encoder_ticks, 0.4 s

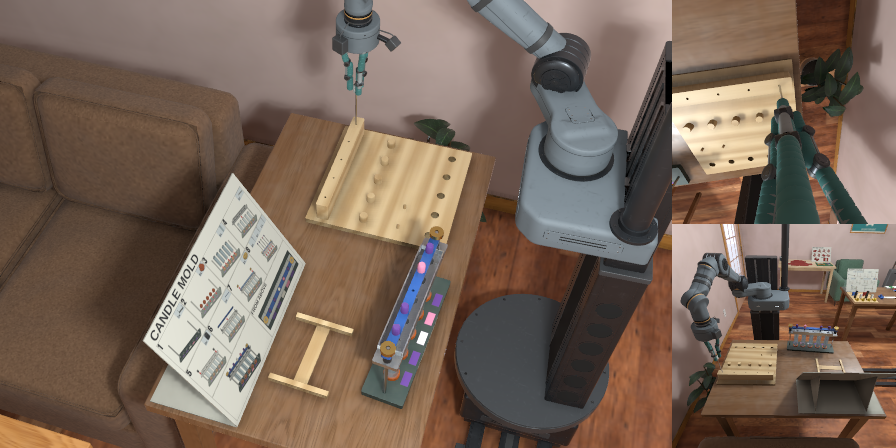R joints 66 -58 47 72 -20 72 -60, 578 -203 191, 1 0 -100, 54 -84 1, 15. Torso joints 800. Base. Camera 241 1234 1498, 16 -60 -78, -97 -25 -1
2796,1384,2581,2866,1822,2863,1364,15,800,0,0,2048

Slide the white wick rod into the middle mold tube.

2772,1404,2523,2865,1797,2934,1345,8,800,0,0,2048
